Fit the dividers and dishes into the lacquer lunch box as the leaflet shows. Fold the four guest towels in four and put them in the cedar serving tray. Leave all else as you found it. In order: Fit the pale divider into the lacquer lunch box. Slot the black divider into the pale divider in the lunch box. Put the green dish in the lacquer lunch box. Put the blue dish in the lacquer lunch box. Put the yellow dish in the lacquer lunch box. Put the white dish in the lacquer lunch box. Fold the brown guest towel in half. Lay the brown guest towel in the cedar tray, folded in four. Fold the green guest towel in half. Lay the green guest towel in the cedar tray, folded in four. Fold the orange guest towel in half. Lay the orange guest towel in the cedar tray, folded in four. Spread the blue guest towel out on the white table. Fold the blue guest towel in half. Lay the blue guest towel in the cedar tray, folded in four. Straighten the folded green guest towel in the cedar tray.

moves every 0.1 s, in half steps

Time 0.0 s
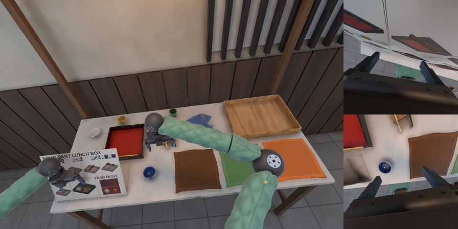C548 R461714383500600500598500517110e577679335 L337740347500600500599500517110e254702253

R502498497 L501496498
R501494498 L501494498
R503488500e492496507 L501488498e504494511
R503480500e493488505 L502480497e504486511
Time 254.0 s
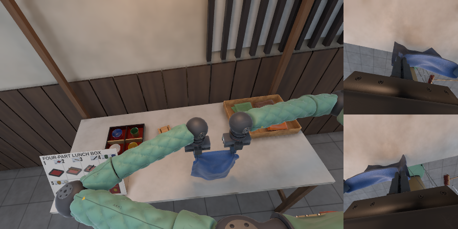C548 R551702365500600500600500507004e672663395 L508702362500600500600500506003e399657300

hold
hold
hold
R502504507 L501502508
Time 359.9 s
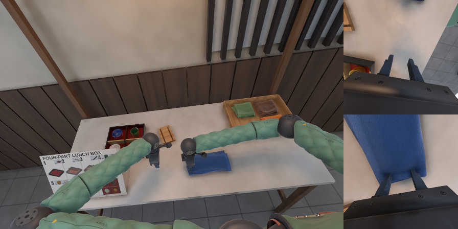C548 R498768383500600500507500400051e623688387 L453738373500600500507500400039e391636273

hold
hold
hold
R502504497500500500495
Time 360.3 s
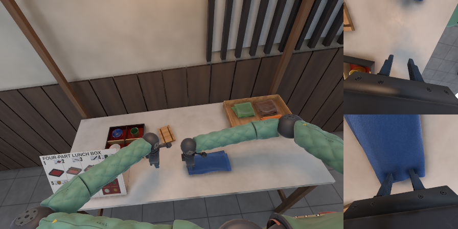C548 R498768383500600500507500400040e623688387 L453738373500600500507500400039e391636273

hold
R502502497500500500493
hold
R503504500500500500494
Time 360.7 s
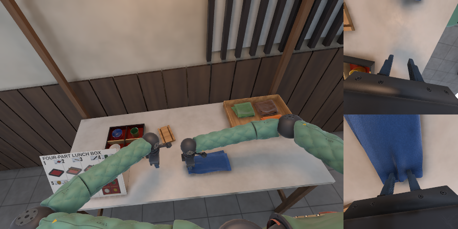C548 R498768383500600500507500400028e623688387 L453738373500600500507500400039e391636273

hold
R504502498500502500494
hold
R503504500500500500493
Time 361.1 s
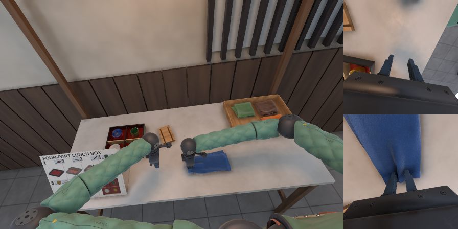C548 R498768383500600500506500400016e623688387 L453738373500600500507500400039e391636273

hold
R502504497500500500494
hold
R503504500500500500494
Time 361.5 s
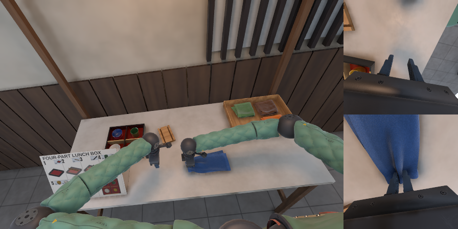C548 R498768383500600500506500400009e623688387 L453738373500600500507500400039e391636273

R503504500500500500494
hold
R504502498
hold
R503504500
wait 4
R504484498
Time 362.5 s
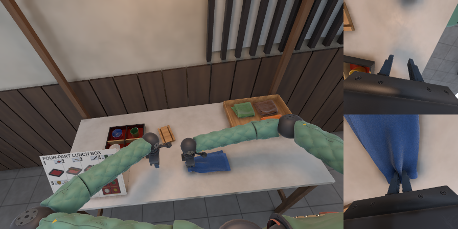C548 R498768383500600500507500400009e623688387 L453738373500600500507500400039e391636273

R508470499
R516450500
R523434500
R526426503
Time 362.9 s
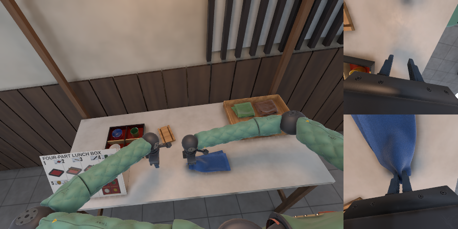C548 R501759384500600500506500400009e627683389 L453738373500600500507500400039e391636273

R532428502500498500500
R536432503
R536432503
R538432504
